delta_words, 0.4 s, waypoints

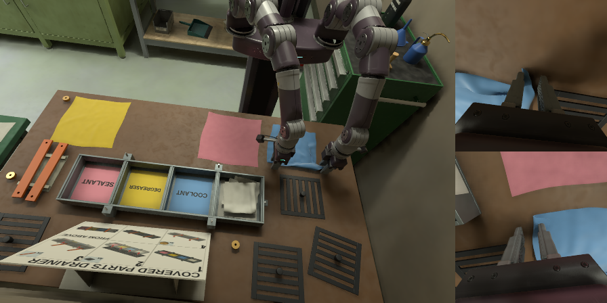R 255 791 448, 0 100 0, 9 0 100, 27. L 457 790 436, 0 100 1, -8 1 -100, 27. Base. Camera 812, 7 85 53, 100 -8 0

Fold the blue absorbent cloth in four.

R left 1 up 9 near 9 tipaway 0 close 3 L up 9 near 9 tipaway 0 close 1 B500500500
